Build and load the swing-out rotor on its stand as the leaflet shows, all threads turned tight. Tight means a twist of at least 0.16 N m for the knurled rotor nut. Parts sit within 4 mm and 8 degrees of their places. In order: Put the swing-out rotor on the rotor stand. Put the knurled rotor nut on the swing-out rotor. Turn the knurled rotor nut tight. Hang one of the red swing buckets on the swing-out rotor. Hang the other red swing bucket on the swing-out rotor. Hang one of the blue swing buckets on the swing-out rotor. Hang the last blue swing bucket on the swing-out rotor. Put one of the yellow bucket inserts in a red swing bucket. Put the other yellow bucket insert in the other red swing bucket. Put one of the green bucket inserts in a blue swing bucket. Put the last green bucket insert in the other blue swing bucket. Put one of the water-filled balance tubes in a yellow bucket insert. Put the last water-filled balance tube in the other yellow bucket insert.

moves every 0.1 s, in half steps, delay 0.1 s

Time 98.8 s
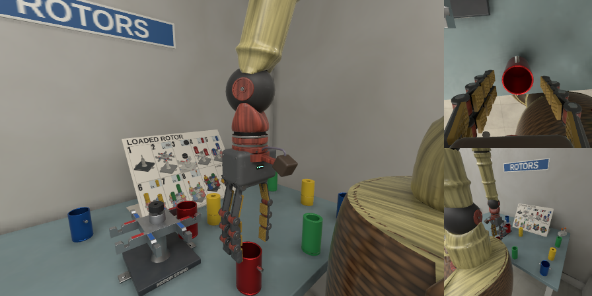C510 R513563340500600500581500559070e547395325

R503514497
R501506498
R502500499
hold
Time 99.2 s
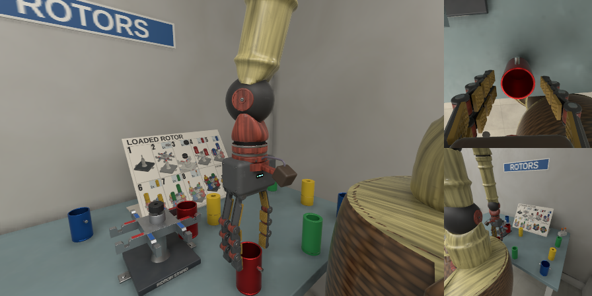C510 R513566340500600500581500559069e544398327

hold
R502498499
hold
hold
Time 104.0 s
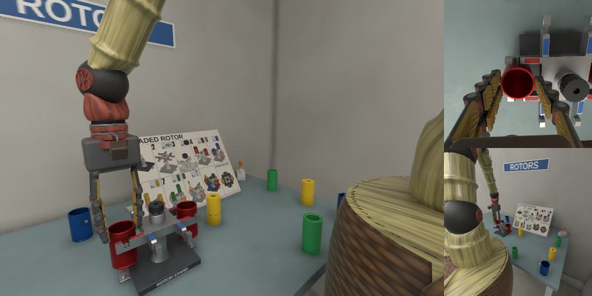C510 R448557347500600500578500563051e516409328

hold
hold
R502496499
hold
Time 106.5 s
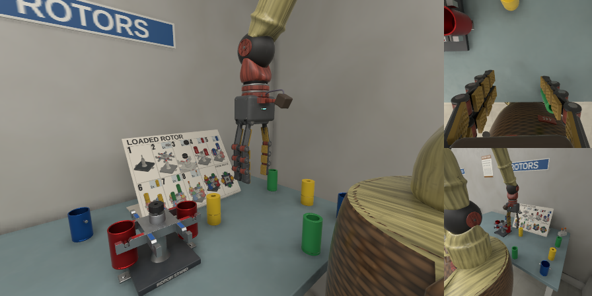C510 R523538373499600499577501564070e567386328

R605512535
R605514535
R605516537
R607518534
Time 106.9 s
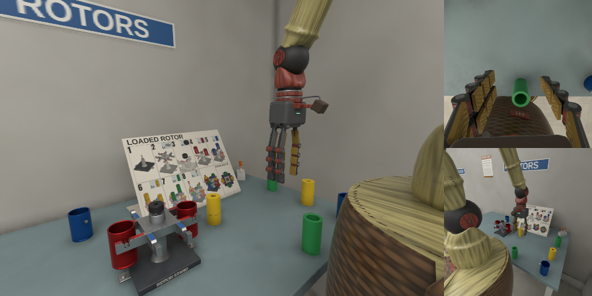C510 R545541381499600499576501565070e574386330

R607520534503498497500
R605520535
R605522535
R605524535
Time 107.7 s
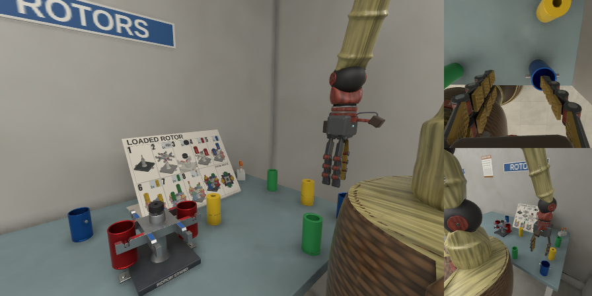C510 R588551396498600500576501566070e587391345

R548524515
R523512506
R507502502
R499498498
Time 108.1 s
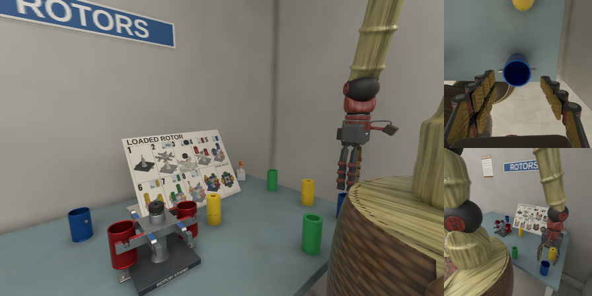C510 R599557400499600499575501566070e592395352

hold
hold
hold
hold
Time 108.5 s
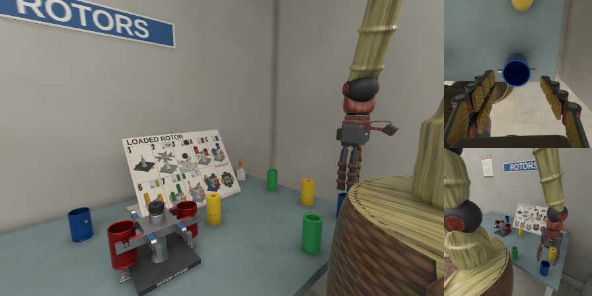C510 R599557400500600500575500566070e592395352

R498498499
hold
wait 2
R498506499
R494516500500498500500
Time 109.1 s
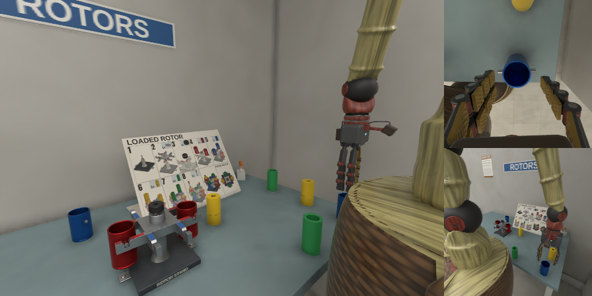C510 R598557400500600500575500566070e591395352

R496524499
R499528498
R499526498
R499522498502500501476
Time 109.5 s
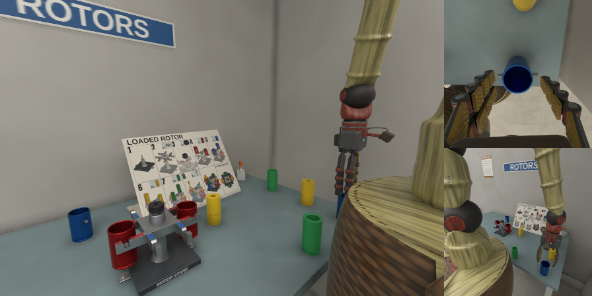C510 R598562400500600499574500567070e592398357

R499514498
R501508496500500500500
hold
hold
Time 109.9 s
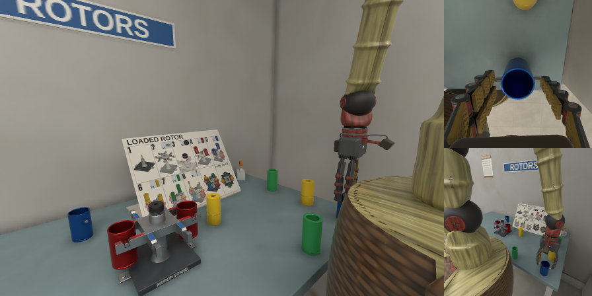C510 R598566400500600500574500567068e592400360

hold
hold
R499498498
hold
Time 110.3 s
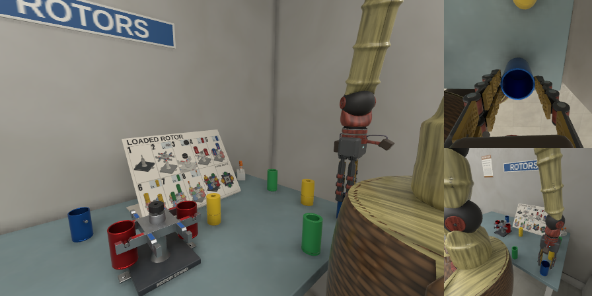C510 R598566400500600500574500567051e592401360

R499496498
R491484497
R477470494
R450458488
R424454483500502500500
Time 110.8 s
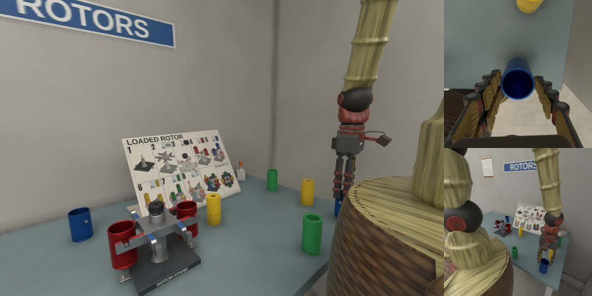C510 R594563400500600500574500567051e591399357

R406456480
R400460480
R398462481
R398462481499502504500
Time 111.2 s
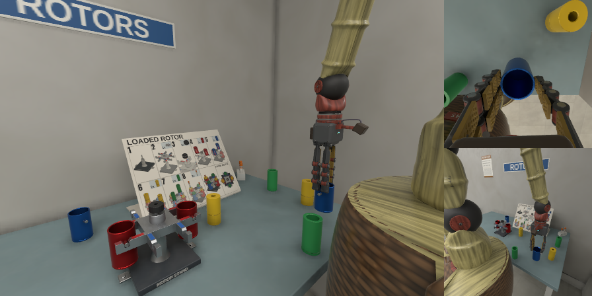C510 R575554396502600500575498566051e581393348

R398464481
R400466480
R398466481499502502500
R398468481
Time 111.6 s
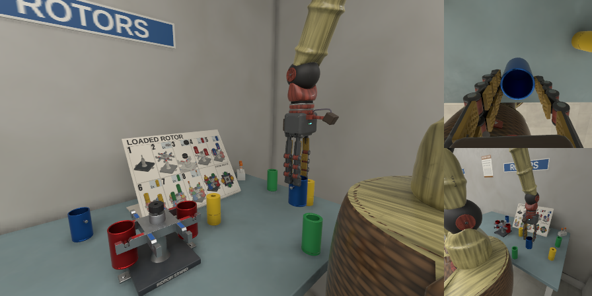C510 R553547392501600501576499565051e573389340

R398468481
R398470481
R398470481499502504500
R397472479
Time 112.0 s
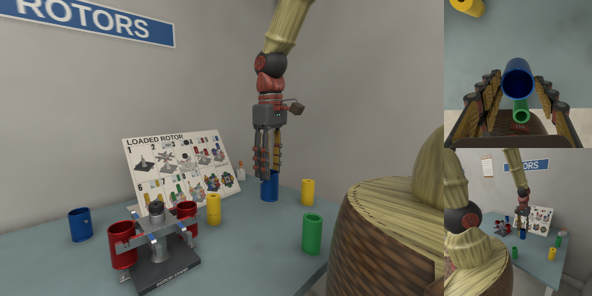C510 R531541388502600501576498565051e567388336

R398470481
R398472481
R396474481499502502500
R396476481
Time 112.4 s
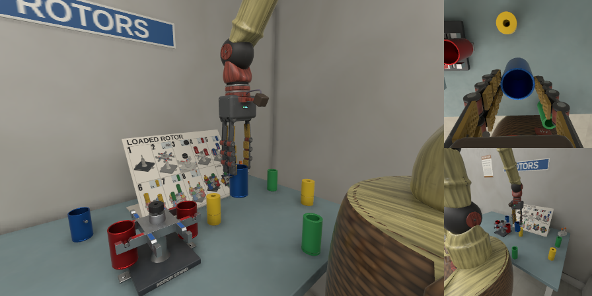C510 R509536384501600501577498564051e559388335

R397478479
R397478479
R396480481499502502500
R396484481
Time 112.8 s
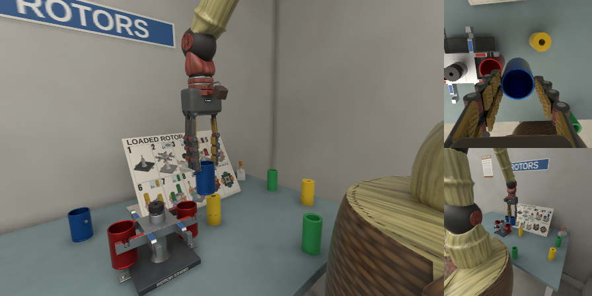C510 R486532379501600501577498563051e550390335

R396488481
R396492479
R400504480499502504500
R409514482
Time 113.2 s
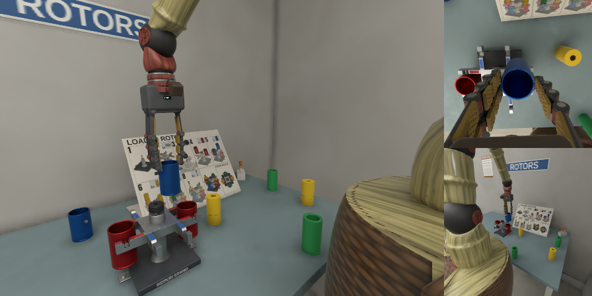C510 R463531375501600501578499563051e537395336

R438524488
R467526493501500502500
R491518498
hold
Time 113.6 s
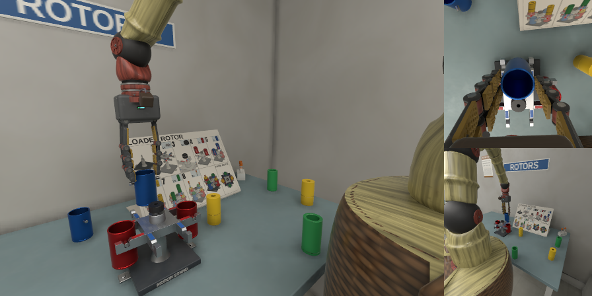C510 R451537373501600500578499562051e526401337

hold
hold
R499496498
hold
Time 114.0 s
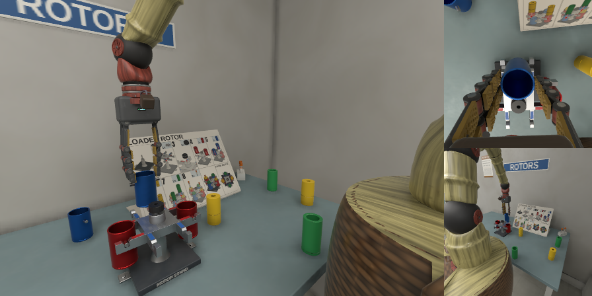C510 R451537373500600500579500562051e526402337

R501498498
R503502497
R503510497
R504516499
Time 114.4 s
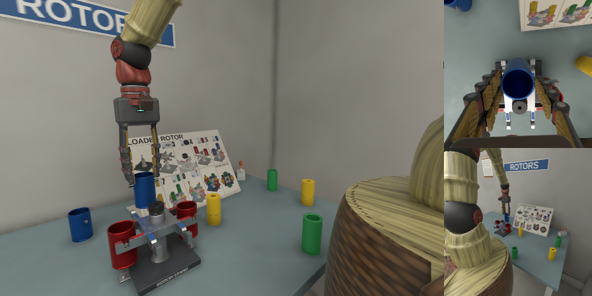C510 R451538373500600501578500562051e526402337

R504524499
R504534499
R502542499
R502544499
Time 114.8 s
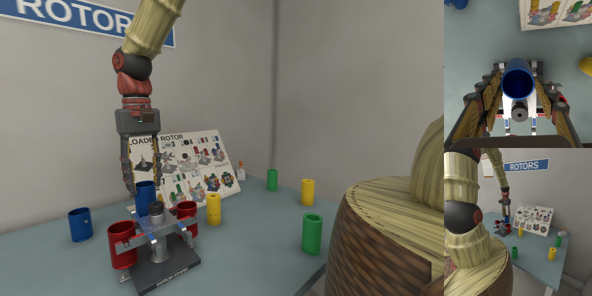C510 R451545373500600500579499562051e523405339

R502540499
R504532499
R504524499
R504518499
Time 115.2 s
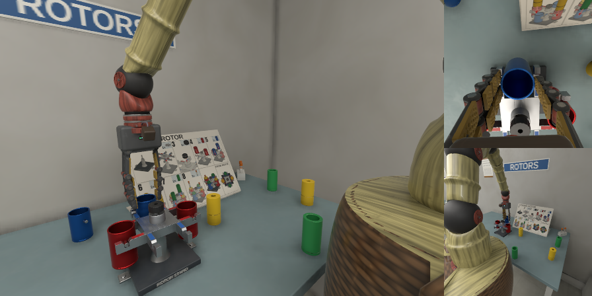C510 R451554373500600500578499562051e519409340

R502510499
R502504499
R502500499
hold
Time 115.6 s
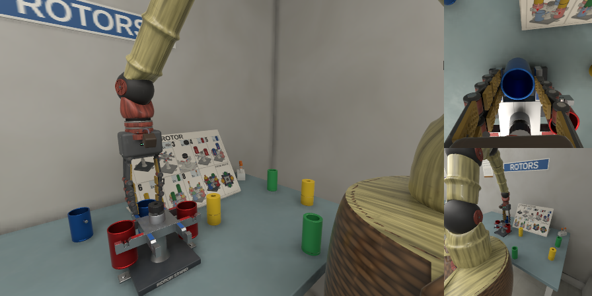C510 R451557373500600500578500562051e518411341

hold
R502498499500500500512
hold
hold
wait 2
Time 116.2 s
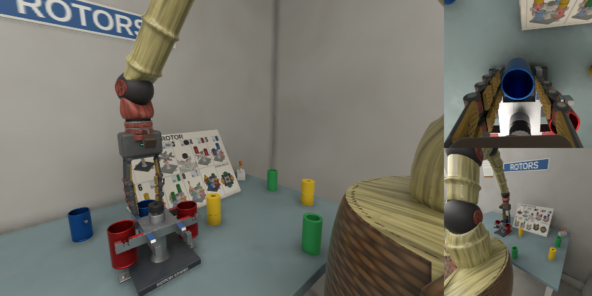C510 R451557373501600500578499562051e517412341

hold
R503496497
hold
hold
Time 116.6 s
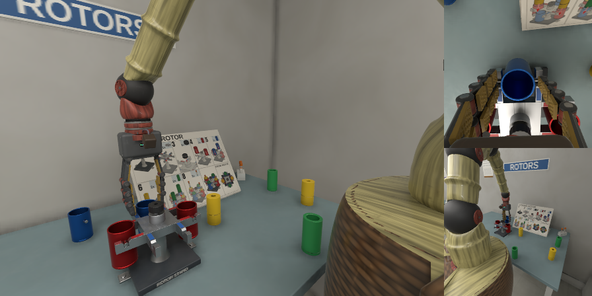C510 R451557373500600500578499562063e517412341

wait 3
R504496499
hold
R504494499
hold
hold
R502482499500498500507
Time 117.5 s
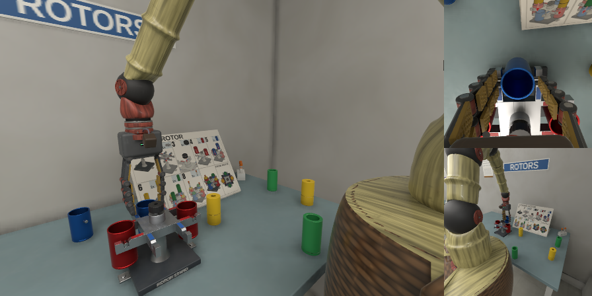C510 R451557373500600500578499562063e518411341

R496466501
R473462506501494502500
R449470509500488500500
R424482513500486500500
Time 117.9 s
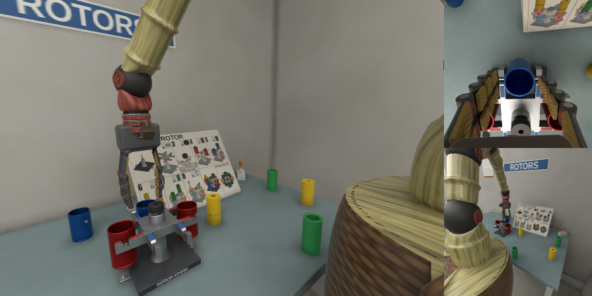C510 R449552374500600501577500564064e518410341

R407490518500484500500
R403496519500484500500
R405498518501484502500
R407502516501484502500
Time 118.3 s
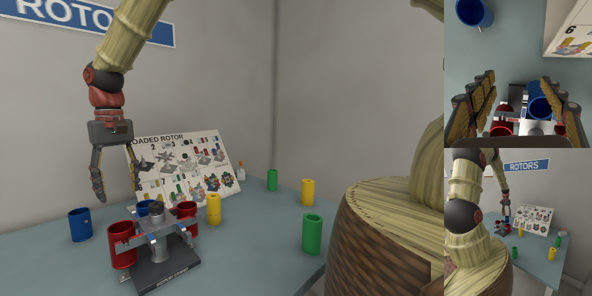C510 R429550377501600500569499572070e508419343

R407506518501484502500
R407514518501484502500
R415520515499484504500
R438524510499486504500
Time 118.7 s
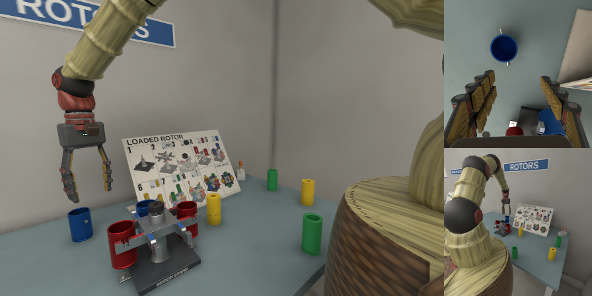C510 R408552381502600500560499580070e495435346

R464522507501490504500
R488510502
R500500500501498502500
hold
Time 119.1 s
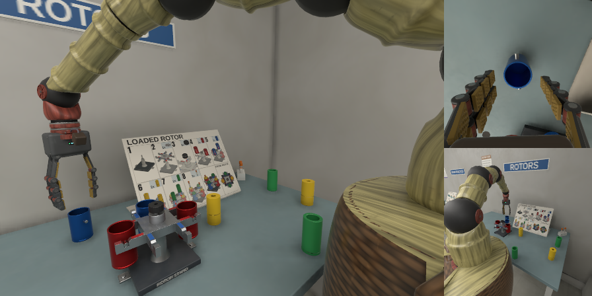C510 R399557383501600500554500584070e490446347

hold
hold
hold
R503504497501498502500
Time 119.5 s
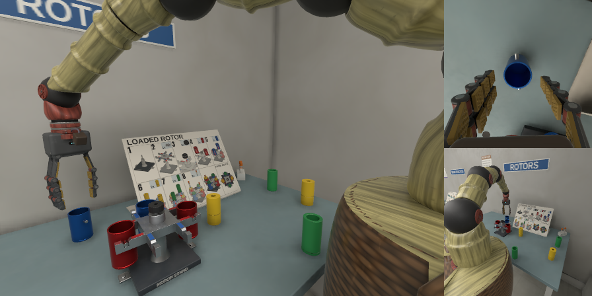C510 R399557383500600500553500585070e489446347

R503514497501494502500
R504524499
R502528499
R504526499
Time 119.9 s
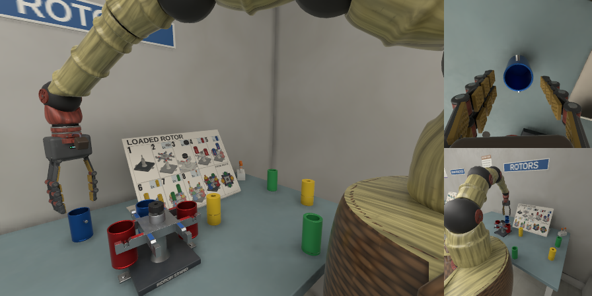C510 R398561383500600500551500586070e489448348

R504520499
R504512499
R504506499
R504500499
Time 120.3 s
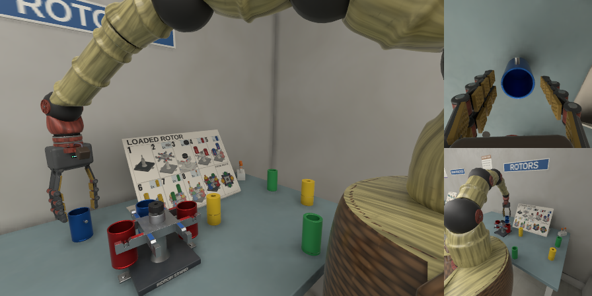C510 R399566383500600500551500586070e488451348

hold
hold
R502494499500500500476
hold
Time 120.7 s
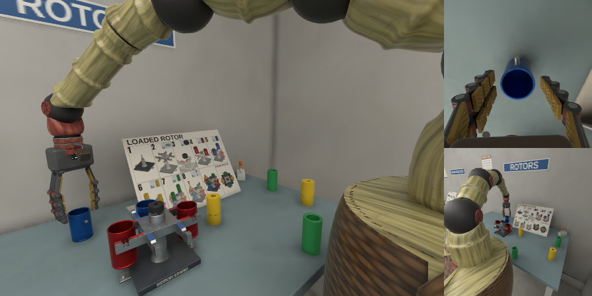C510 R399567383500600500551500586070e488451348

hold
hold
hold
hold
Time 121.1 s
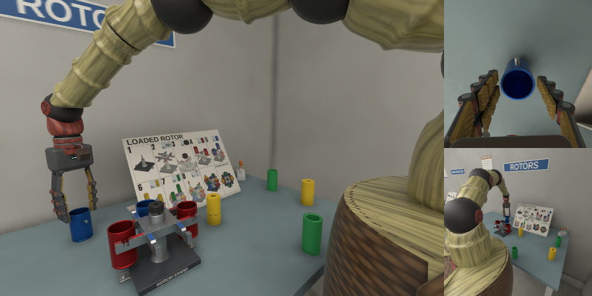C510 R398567383500600500551500586055e488451348

hold
hold
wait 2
R508474493500496500500
R516452485500488500500
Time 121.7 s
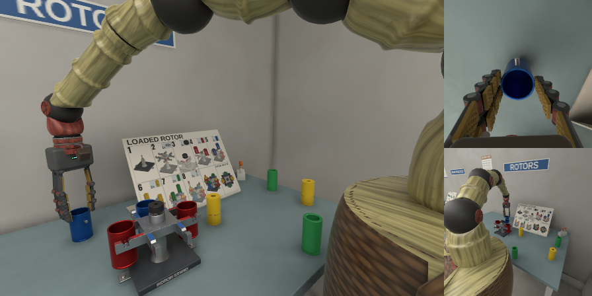C510 R399567383500600500551500586051e488451348

R532428467500478500500
R551422449500470500500
R564422441500466500500
R571428439499464498500
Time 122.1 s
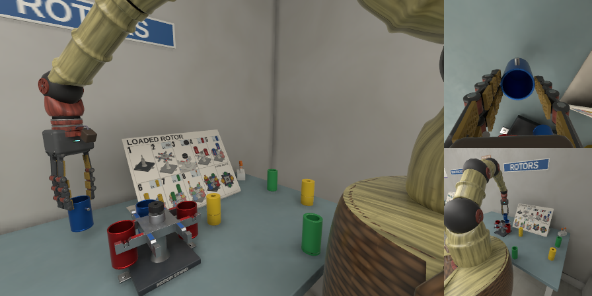C510 R406553375499600500535500594051e494436344

R576436441499464498500
R581440442499464498500
R586444445499464496500
R588446446499464496500
